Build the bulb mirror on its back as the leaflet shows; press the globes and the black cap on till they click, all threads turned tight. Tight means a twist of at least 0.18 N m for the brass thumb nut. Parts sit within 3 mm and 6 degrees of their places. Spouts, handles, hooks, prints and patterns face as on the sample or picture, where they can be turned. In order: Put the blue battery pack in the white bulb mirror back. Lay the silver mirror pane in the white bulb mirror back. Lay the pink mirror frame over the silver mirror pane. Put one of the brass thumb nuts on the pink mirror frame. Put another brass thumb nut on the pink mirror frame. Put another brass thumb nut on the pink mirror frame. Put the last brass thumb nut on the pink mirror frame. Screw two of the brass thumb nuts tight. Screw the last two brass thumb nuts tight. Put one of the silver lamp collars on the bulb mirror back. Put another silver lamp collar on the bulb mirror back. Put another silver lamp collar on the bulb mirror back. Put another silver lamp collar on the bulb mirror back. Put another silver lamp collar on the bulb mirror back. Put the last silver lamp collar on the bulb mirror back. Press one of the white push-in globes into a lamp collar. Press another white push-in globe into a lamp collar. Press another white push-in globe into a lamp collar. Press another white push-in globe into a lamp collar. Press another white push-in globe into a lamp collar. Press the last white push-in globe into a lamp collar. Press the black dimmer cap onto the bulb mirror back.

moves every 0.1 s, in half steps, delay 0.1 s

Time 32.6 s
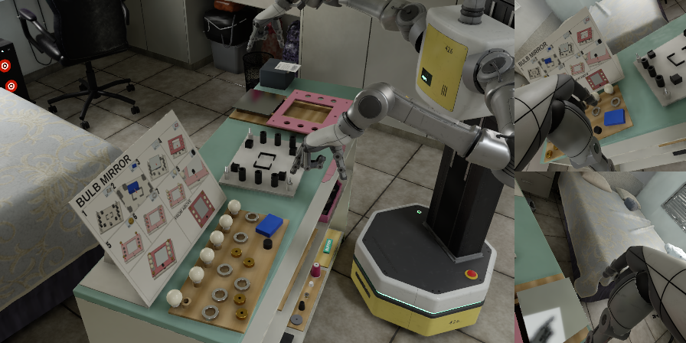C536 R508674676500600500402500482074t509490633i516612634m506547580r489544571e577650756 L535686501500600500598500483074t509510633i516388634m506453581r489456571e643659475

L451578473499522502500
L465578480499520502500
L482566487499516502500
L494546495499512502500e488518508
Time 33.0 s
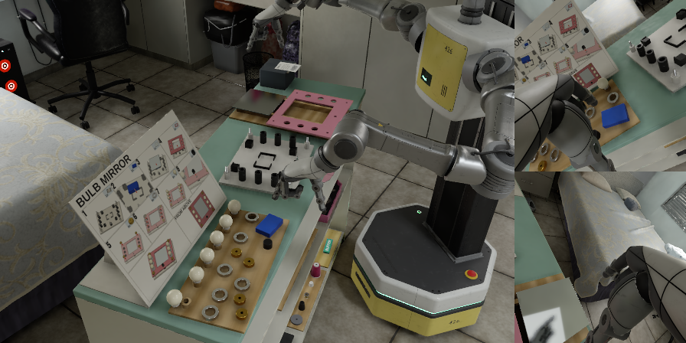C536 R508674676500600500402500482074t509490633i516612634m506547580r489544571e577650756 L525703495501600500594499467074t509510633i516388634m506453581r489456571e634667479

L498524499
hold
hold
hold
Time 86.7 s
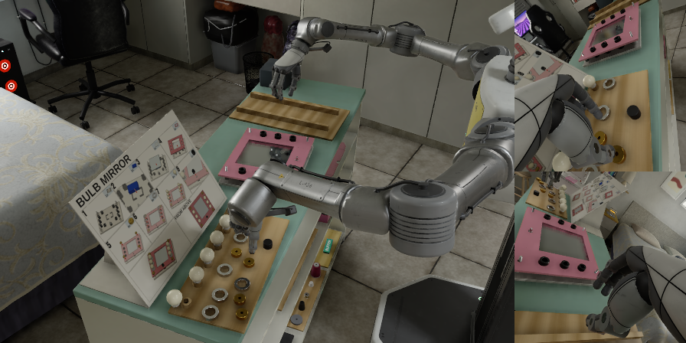C536 R524699637492599486426485434037t514524634i526578635m507576635r489543570e631667671 L494714472502600501522501402028t514480634i516419635m507453580r489457571e566635402

R504498526503474508500t500501500i500499500m500500501r500500501 L503516488
R505498518502482505500t500499500m500501500
R505498509501490503500m500501500 L502498501497500501500
R503498503500496500500
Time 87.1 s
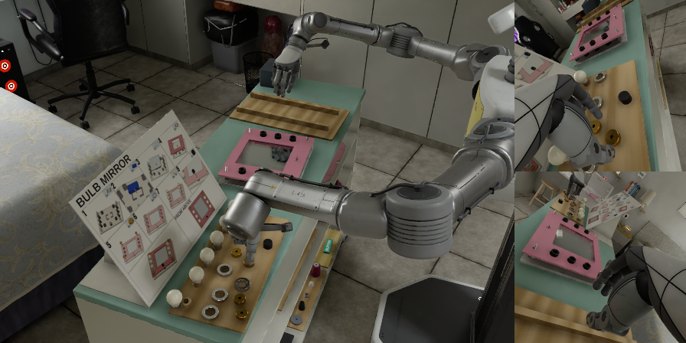C536 R525699642489598486441482421035t514526634i526577635m507576636r489543571e629668669 L494718469501600501513501401028t514480634i516418635m507453580r489457571e565636402

hold
hold
hold
hold
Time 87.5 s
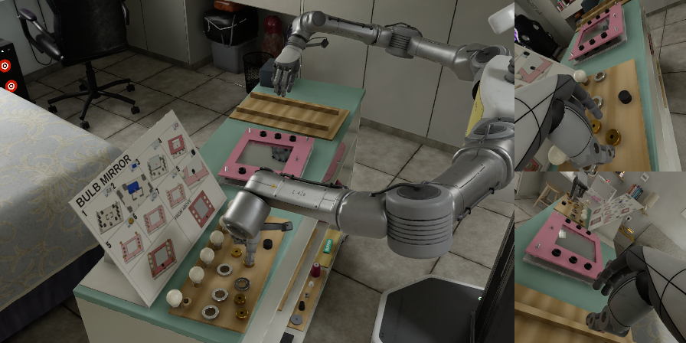C536 R525699642490598486443482420036t514525634i526577635m507577635r489543572e628668669 L494718469500600500513500401028t514480634i516418635m507453580r489457571e565636403

R504498502
hold
R504500502
hold
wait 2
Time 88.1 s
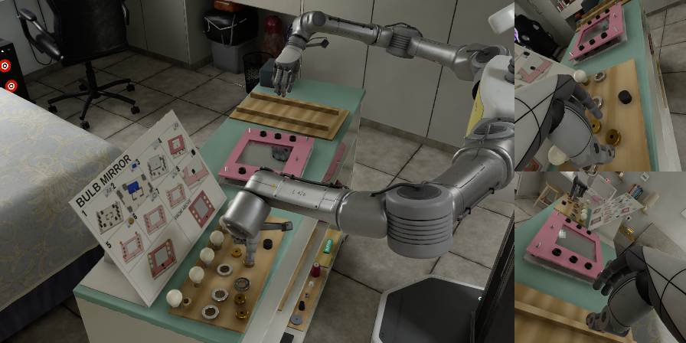C536 R525700642490598486442482420036t514525634i526577635m507577635r489543572e628668669 L494718469500600500513500401028t514480634i516418635m507453580r489457571e565636403

L504508500t501497500i500503500
L505518498t501496500i500505500
L504526500t501496500
L503528499t501496500i500505500
L503522499i500505500
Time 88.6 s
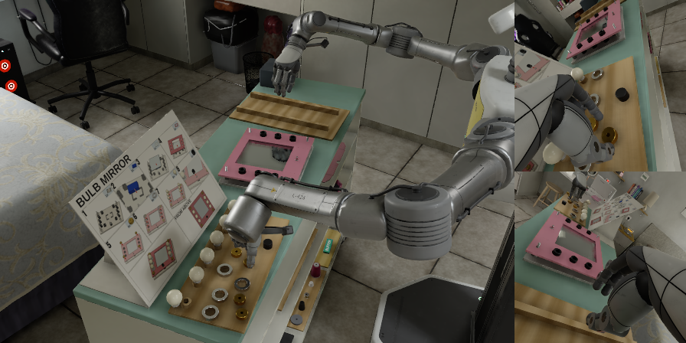C536 R525700642490598486442483420036t514525634i526577635m507577635r489543572e628668669 L494721468500600500513500401023t514477634i517422635m507453580r489457571e564637403

L503514499t501497500i500505500
Lt501497500i500505500
Lt501497500i500505500
L502498501t501497500i500505500
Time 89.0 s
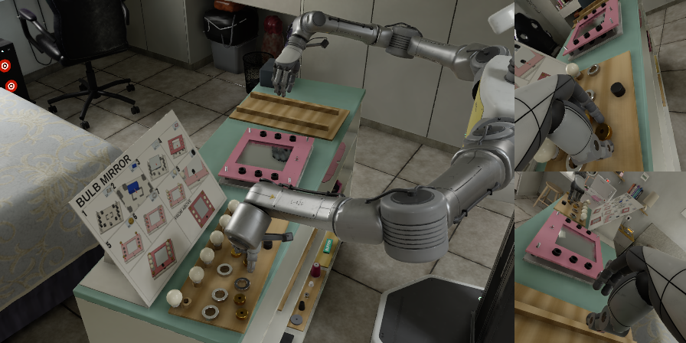C536 R525700642490598486442483420036t514525634i526577635m507577635r489543572e628668669 L495725468500600500513500401018t515474634i517427636m507453580r489457571e564638403

Lt501497501i500505500
Lt500497501i500506500
Lt500499500i500503499
Lt501494498i501506498m500500499r500500499
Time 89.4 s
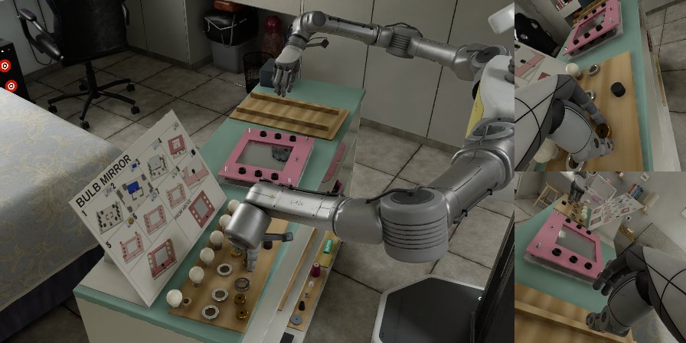C536 R525700642490598486442483420036t514525634i526577635m507577635r489543572e628668669 L494725468500600500513500401013t515471635i517432636m507453580r489457571e564639403

Lt501489497i502510497m500500496r500500497
Lt501488497i502510497
Lt501487497i501512497r500500497
L504494502t501487497m500500497r500500497
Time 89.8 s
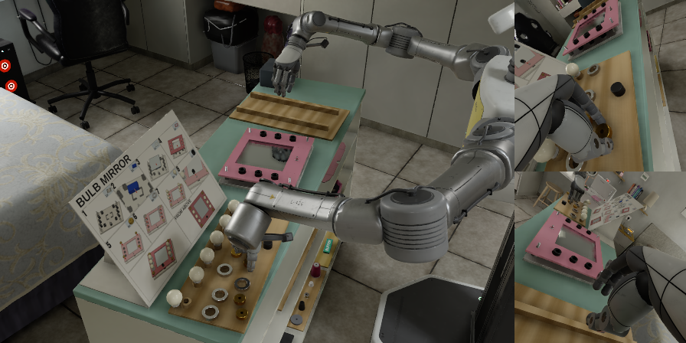C536 R525700642490598486442483420036t514525634i526577635m507577635r489543572e628668669 L494725468500600500513500401011t515471634i517434636m507453577r489457569e564639403

L503478508500496500500t501488497m500500497r500500497
L502462521500492500500t501488497i502512496m500500497r500500497
L502456549500484500500t501488497m500500497r500499497
L501458580500476500500t501488497m500500497r500499497
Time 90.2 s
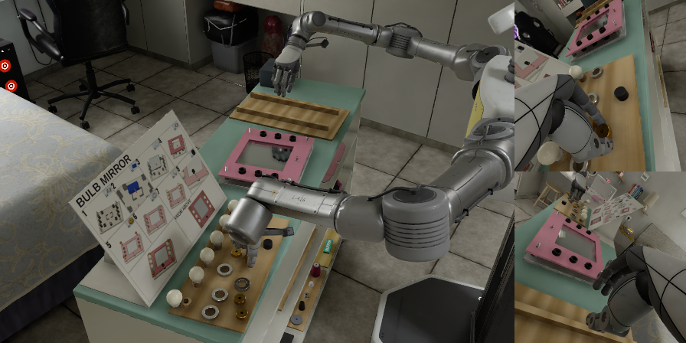C536 R525700642490598486442483420036t514525634i526577635m507577635r489543572e628668669 L495722470500600500516500401011t515470634i517434636m507453574r489457565e564637403

L500468601500470500500t501488497m500500497r500499497e474484528
L502474608499468502500t501488497m500500497e466486537
L502478613501468503500t501488497m500499497r500499498e461490542
L504480614502468501500t501488497
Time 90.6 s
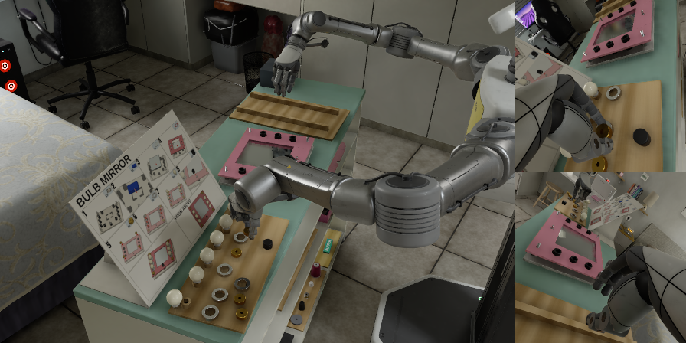C536 R525700642490598486442483420036t514525634i526577635m507577635r489543572e628668669 L494715486501600499532499405011t515470634i517434636m507453571r489455562e560634408

L504484614502470501500t501488497r500498499
L501488615501468503500t501488497
L501490615501468503500t501488497
L502492613502468501500t501488497
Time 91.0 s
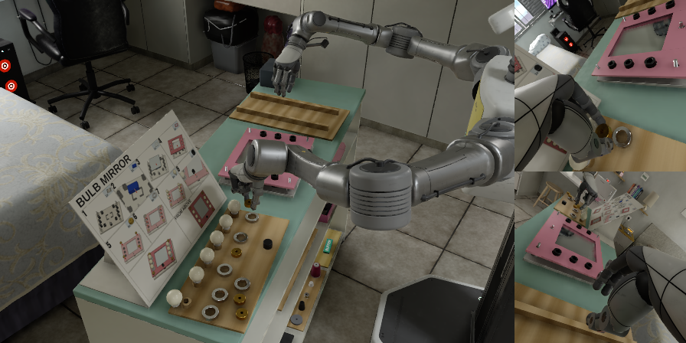C536 R525700642490598486442483420036t514525634i526577635m507577635r489543572e628668669 L494712512501600499555499417012t515470634i517434635m507452568r489454560e551635418

L502492613502468501500t501488497
L502492613501468503500t501488497e447524599
L502492613501468503500t501488497
L500494612501468503500t501488497
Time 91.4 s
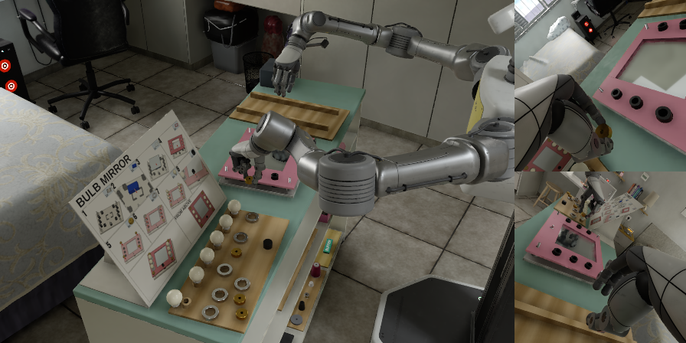C536 R525700642490598486442483420036t514525634i526577635m507577635r489543572e628668669 L494710536501600500573499431012t515470634i517434635m507452568r489453560e540640435

L500496612500468500500t501488497
L502496613500468500500t501488497e470512629
L502494613499468502500t501488497
L501496610499468502500t501488497
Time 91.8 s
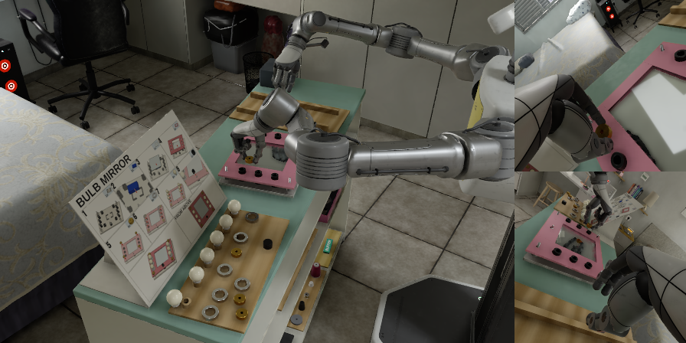C536 R525700643490598486442483420036t514525634i526577635m507577635r489543572e628668669 L494710560501600500586499450012t515470634i517434635m507452568r489453560e532643459

L501498610501468503500t501488497
L501500610501468503500t501488497i502511497e508516642
L503500611500468500500t501488497e520514645
L501500610500468500500t501487497e533514651
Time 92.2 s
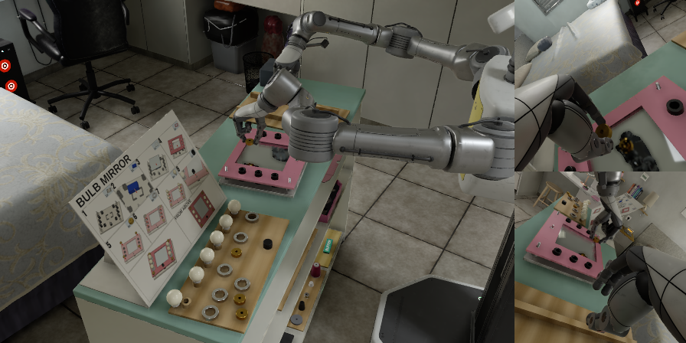C536 R525700643490598486442482420036t514525634i526577635m507577635r489543572e628668669 L494709583500600500596500471012t515470634i517434636m507452568r489453560e531646487

L501502606499470502500t500488497
L501504595501472503500t500488497
L502510569501480503500t500488497
L502516540502488501500t500488497
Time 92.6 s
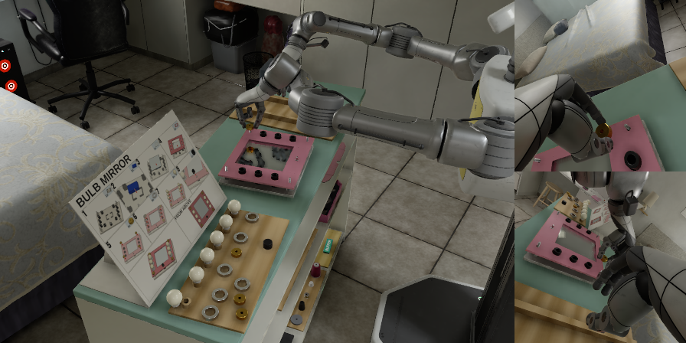C536 R525700643490598486442482420036t514525634i526577635m507577635r489543572e628668669 L494710606501600500600499492011t515470634i517433636m507452568r489453560e540649515

L500512515502494501500t500488497
Lt500488497
Lt500488497
Lt501488497
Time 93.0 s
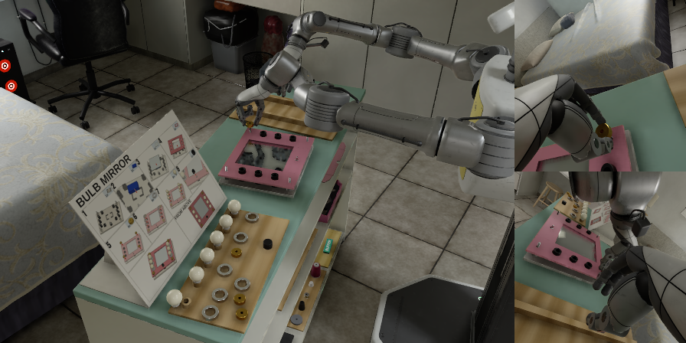C536 R525700643490598486443482420036t514525634i526577635m507577635r489543572e628668669 L494712612500600500600500498011t515470634i517433636m507452568r489453560e544652524

Lt501488497
Lt501488497
L501498494t501488497
Lt501488497
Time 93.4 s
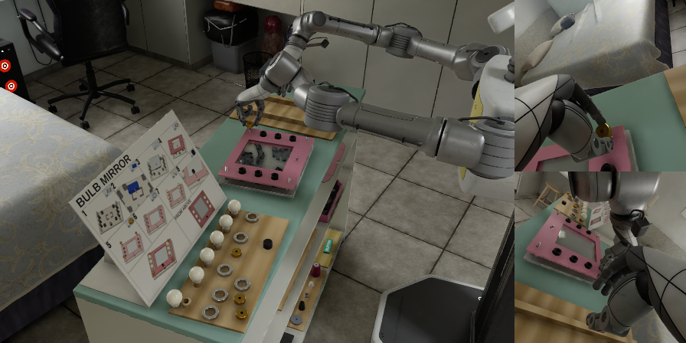C536 R525700643490598486442482420036t514525634i526577635m507577635r489543572e628668669 L494713612500600501600500498011t515470634i517433636m507452568r489453560e544652523

Lt501488497
Lt501488497
L502498496t501488497
Lt501488497
L502502496t501488497
L502508495t501488497
L504512495t501488497
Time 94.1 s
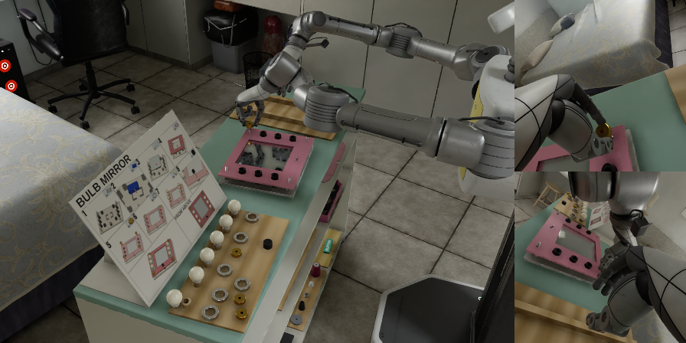C536 R525700643490598486442482420036t514525634i526577635m507577635r489543572e628668669 L494713611500600501600500498011t515470634i517433636m507452568r489453560e544652523

L504514495
L503512497500524500500e492506483
Re495496498 L503504497500568500500e470496445
L502498495500602500500
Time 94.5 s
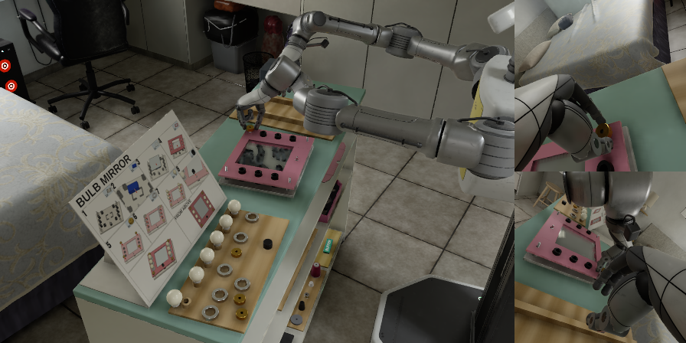C536 R525700643490598486443482420036t514525634i526577635m507577635r489543572e628668669 L494716611500600500600500492011t515470634i517433636m507452568r489453560e543653521

L501498494500614500500
L501498494500610500500e479498449
Re491506496 L501498494503598499500e492490474
L498498495503586499500
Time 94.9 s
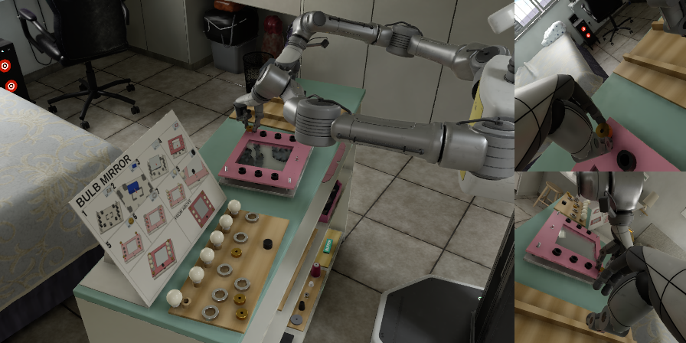C536 R525700643490598486442482420036t514525634i526577635m507577635r489543572e628667670 L494716611500600499568499426011t515469634i517433636m507452568r489453560e536652507

L498498495503582499500
L496496494500582500500
L498496495500580500500
L500498496501554498500
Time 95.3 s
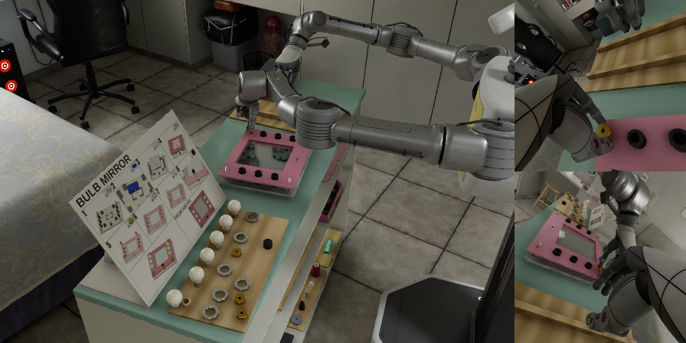C536 R525699643490598486442482420036t514525634i526577635m507577635r489543572e628667669 L494716611500600499514499401011t515469634i517433636m507452568r489453560e537654509

L502500495503524499500
L502498495
L501498494500500500500
Lt501491498i501510497
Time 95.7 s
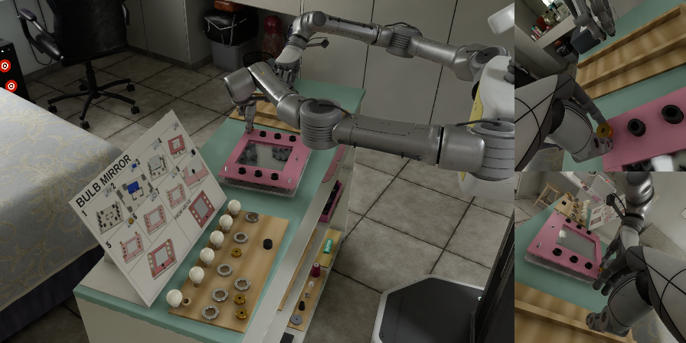C536 R525700643490598486443482420036t514525634i526577635m507577635r489543572e628667669 L494716611500600501489501401011t515469634i517433636m507452568r489453560e539658515

Lt500497499i500504499
Lt500501500i500499500
L501498494500502500500
L501496494i500499500
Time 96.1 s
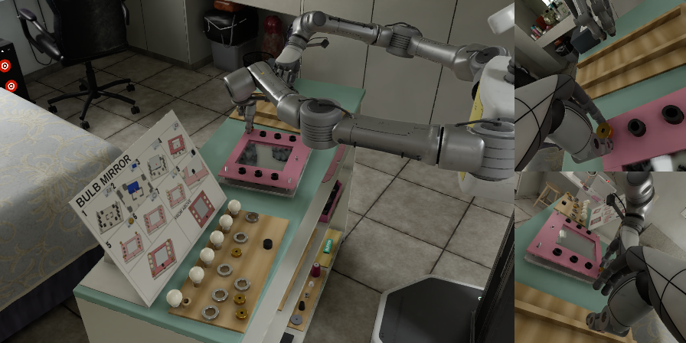C536 R525700643490598486443482420036t514525634i526577635m507577635r489543572e628667669 L494716611500600500489500401013t515471634i517432636m507452568r489453560e540657515

L502480490500498500500t500501500
L504462482500494500500t500503500i500498500
L501456450499490502500t499506500i500493499m500500502r500501503
L501464415500486500500t499509500i500489499m500500504r500502506
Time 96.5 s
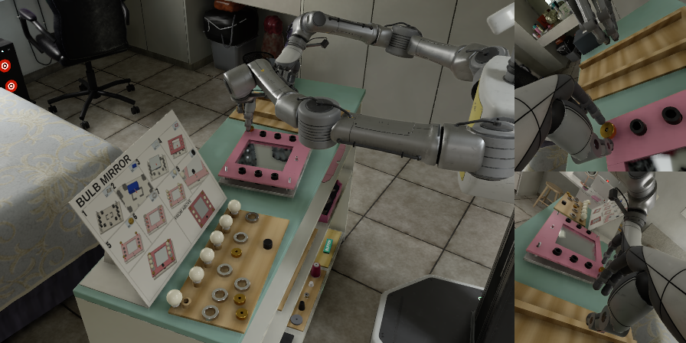C536 R525700643490598486443482420036t514525634i526577635m507577635r489543572e628667670 L494712609500600500491500400016t515472634i517429636m507452568r489453560e538656513

L501476391501482498500t498509500i499489499m500500506r500503507
L500484384501480498500t499506500i499494500m500500506r500502507e474482372
L500488384500480500500t500502500m500500506r500501505e487478378
L502488383500480500500t500499500m500501505e494478381
